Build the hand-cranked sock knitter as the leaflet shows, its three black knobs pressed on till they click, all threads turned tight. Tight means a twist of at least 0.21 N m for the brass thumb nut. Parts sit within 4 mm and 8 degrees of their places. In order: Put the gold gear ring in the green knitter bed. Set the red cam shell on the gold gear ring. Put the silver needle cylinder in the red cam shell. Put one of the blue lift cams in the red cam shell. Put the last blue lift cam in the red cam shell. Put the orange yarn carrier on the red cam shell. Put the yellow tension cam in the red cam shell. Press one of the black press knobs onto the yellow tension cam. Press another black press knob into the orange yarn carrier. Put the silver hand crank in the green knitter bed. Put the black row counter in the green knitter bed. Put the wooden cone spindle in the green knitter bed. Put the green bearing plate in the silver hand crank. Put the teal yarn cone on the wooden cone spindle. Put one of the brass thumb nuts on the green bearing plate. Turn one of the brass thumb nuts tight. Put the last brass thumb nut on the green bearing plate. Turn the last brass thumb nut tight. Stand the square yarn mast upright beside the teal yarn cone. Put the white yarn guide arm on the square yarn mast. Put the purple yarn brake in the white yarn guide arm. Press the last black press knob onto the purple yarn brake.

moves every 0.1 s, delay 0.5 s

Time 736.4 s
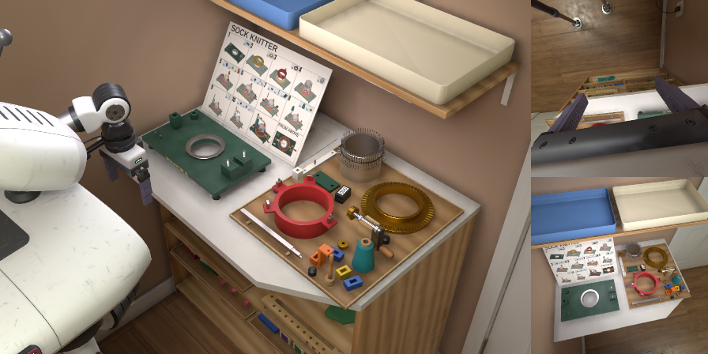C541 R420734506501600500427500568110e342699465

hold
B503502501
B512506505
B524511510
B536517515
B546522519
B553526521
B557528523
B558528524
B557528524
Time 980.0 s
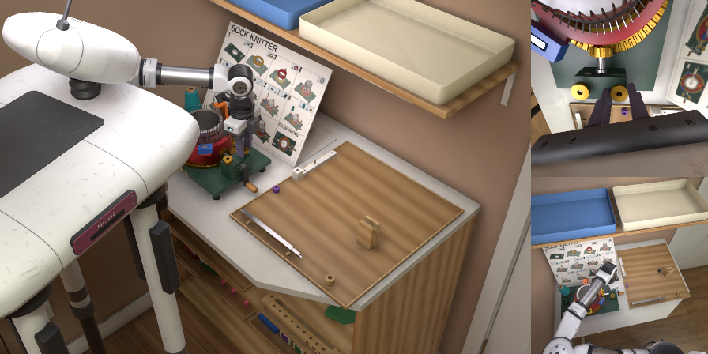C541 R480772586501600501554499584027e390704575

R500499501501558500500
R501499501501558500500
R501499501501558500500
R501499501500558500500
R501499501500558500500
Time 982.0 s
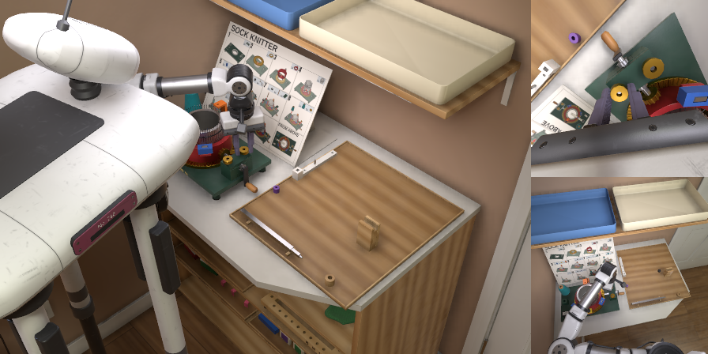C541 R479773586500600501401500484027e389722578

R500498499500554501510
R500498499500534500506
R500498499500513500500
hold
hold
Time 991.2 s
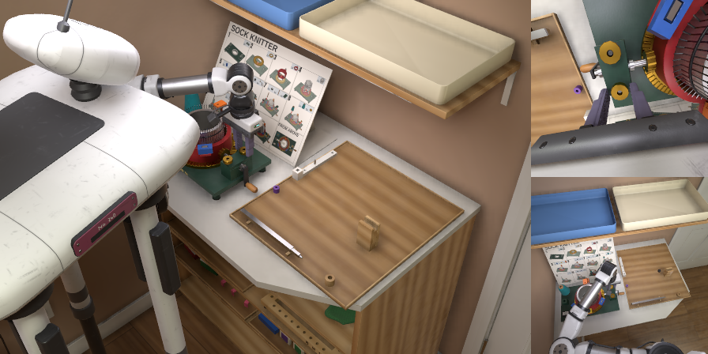C541 R480771586500600501432500573034e390725578

R506498477505482496500e500497500
R508504467507475496500e506497503
R510510459509469495500e514491505
R510514455510466496500e526488509
R509515455511465497500
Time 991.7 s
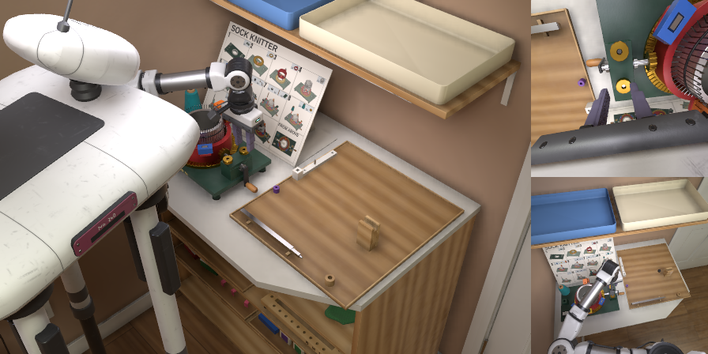C541 R481765584503600504424500566034e390722578

R509515455511465498500
R508516455512465499500e573465505
R507516455511465501500e584465498
R506515455511465502500e589481493
R505516459510468503500e583492487
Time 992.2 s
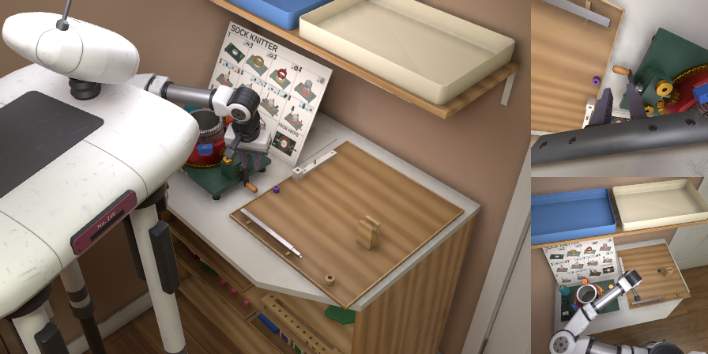C541 R486769564503598521402499520024e396718580

R504518466508472504500e570489481
R502518476506477503500e550493482
R501516485504483502500e531504490
R500510493502491501500
hold
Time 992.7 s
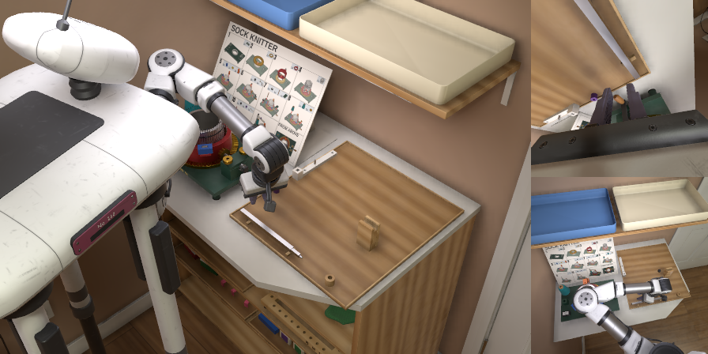C541 R490778540483591538409500459024e435705583

hold
hold
R503504499499500500500
R504508498
R503511499
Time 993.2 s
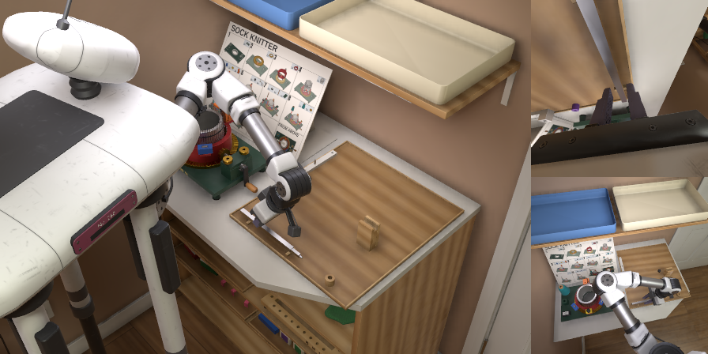C541 R491785531467586538426500433024e459703577

R501512500
R501510500
R500507500
R500504500
hold
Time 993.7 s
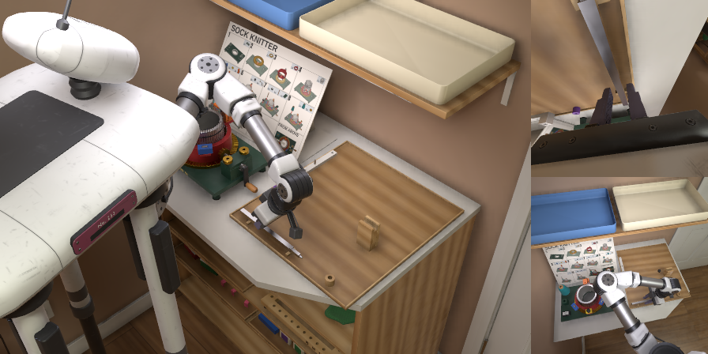C541 R492787531467587537426500433024e460705577

hold
R500500500500500500476
hold
hold
hold
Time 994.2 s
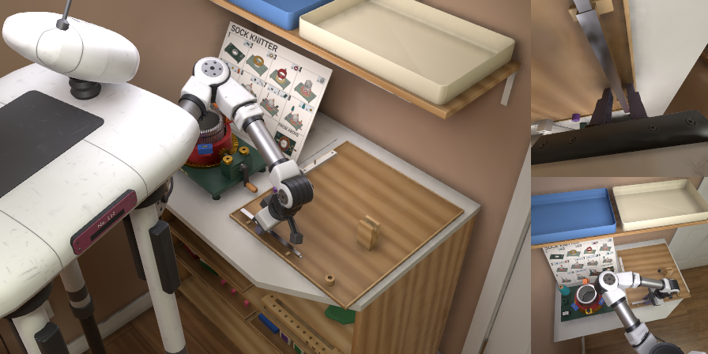C541 R492791531467587537426500433024e462707577

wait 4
R500491500499499500500
R500481499498498499500
R500470499496495497500
R500463498494491494500
R501456498493488492500
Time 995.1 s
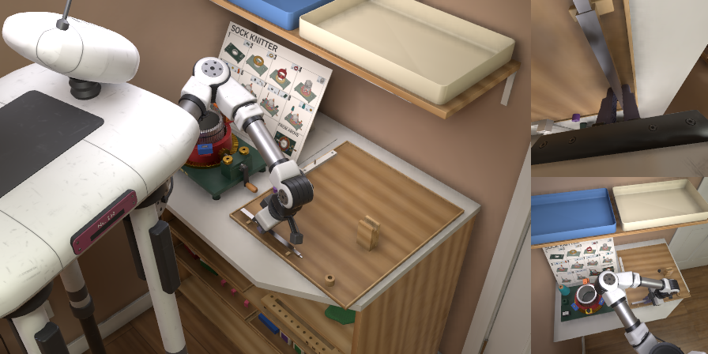C541 R492792531467587537426500433011e462707577

R501451498492487491500
R498450500491487490500
R494451506492487489500e449492505
R486458516493486489500
R478467525493486489500
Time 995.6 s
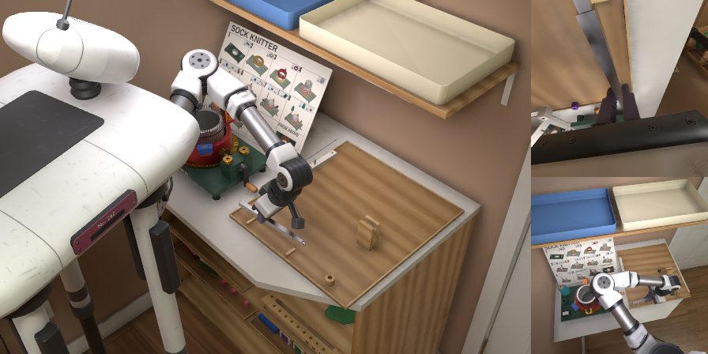C541 R493780530469590529431500428011e454702578

R473477532493486489500
R470484536494487488500
R470488538495487488500
R470489539496486488500e425522477
R470489540496486488500e429514468
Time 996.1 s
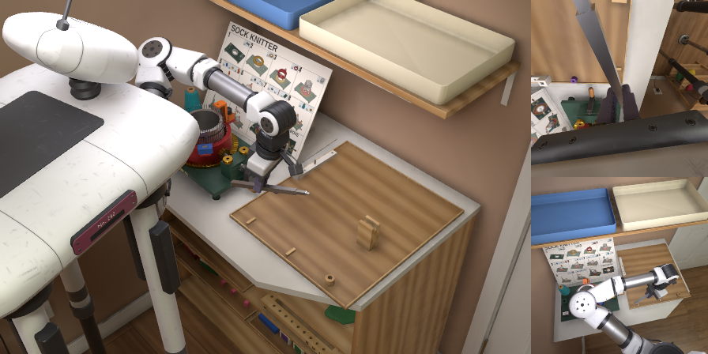C541 R490755533483598510450500413011e427695580

R471489540497487487500
R471489541498487487500
R472489541498486486500
R472488542499486487500
R473487543500486487500
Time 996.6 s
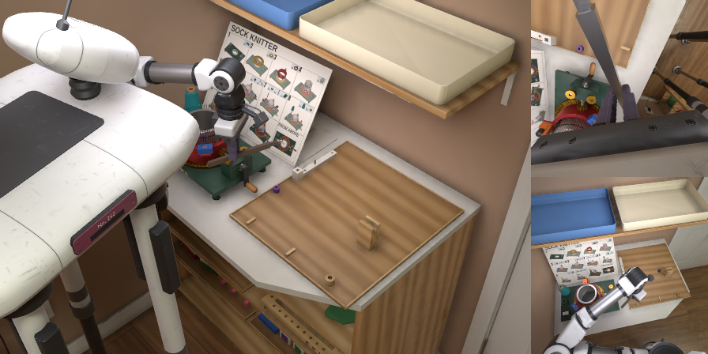C541 R474746551504600498473500404011e386707574

R473488544500486487500
R473488545501486486500
R474487545502487486500
R475487546503487487500
R476487547503486487500
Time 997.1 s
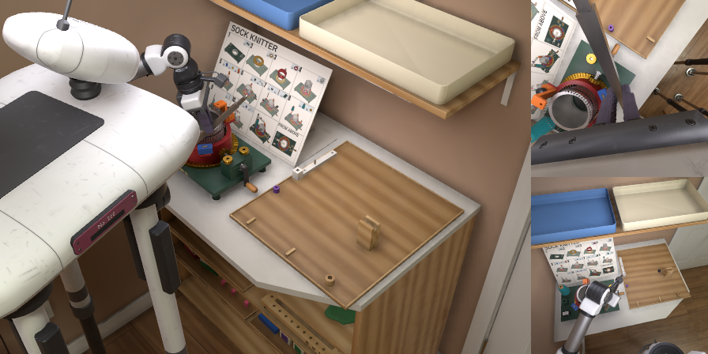C541 R458740573529596499497500400011e360721557

R476487548504486487500
R477487548505486487500
R478488549505486487500
R480493551506486487500
R483501550506487488500
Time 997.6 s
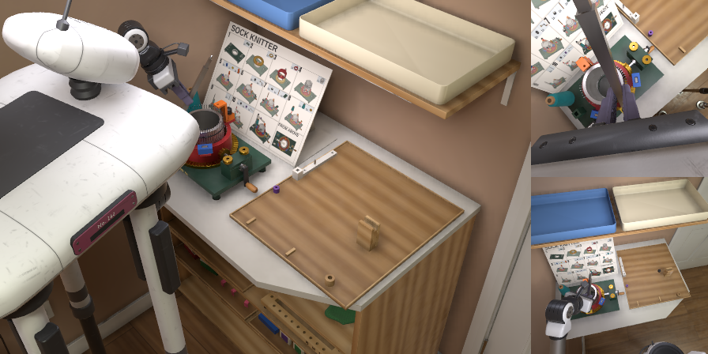C541 R443733596551585511522499402011e352733546

R489516541506487489500
R494528528506488490500
R498533515507489491500
R500532506506491493500
R500528502505493494500
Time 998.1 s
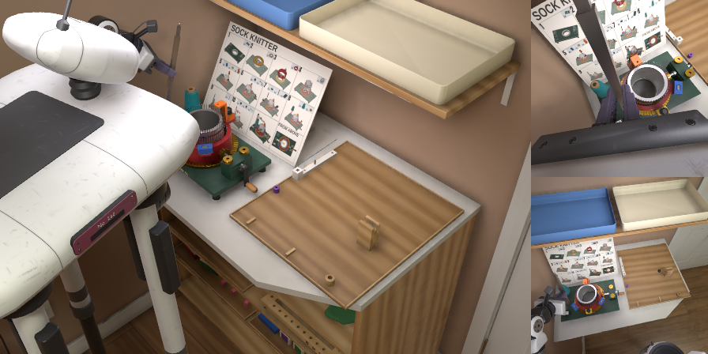C541 R430727622564570532546499411011e351741544

R500523501503494495500
R501517500502496497500
R501512500
R501507500
R500503500
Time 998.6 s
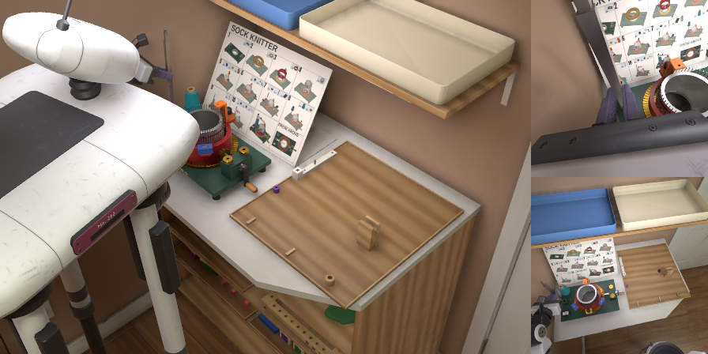C541 R426741635566554553563500422011e353760538

hold
hold
R498505500
R497510500
R498510500
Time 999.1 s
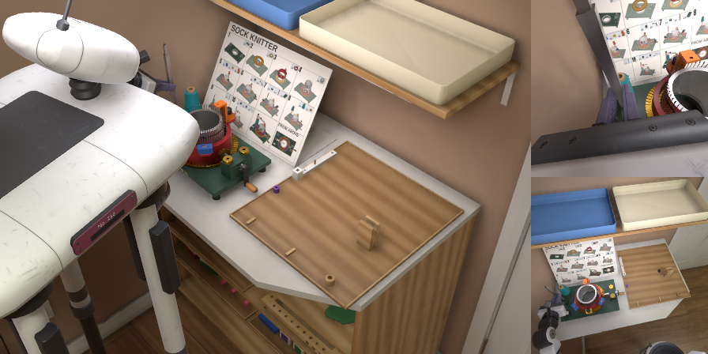C541 R426749635565549558567500426011e355769532

R500508500
R500506500500500501500
R500505500
R500504500
hold
